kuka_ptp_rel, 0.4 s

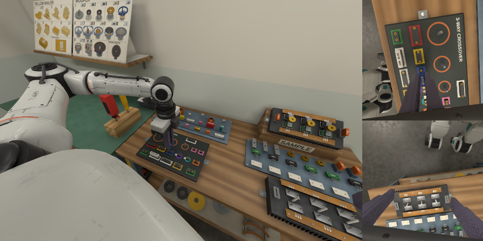R joints 125 47 -99 109 -62 98 -118, 391 -202 235, 0 0 -100, 0 100 0, 128. L joints 104 75 -106 127 91 -86 -22, 353 315 55, 1 0 -100, 96 28 1, 12. Torso joints 352. Base. Head 41 40. Camera 134 56 472, 58 50 -64, 66 -75 0

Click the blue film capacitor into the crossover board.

L: PTP_REL {A1 -1.75, A2 -0.13, A3 -0.84, A4 0.35, A5 -1.90, A6 1.80, A7 0.61}
L: GRIP(0.0)
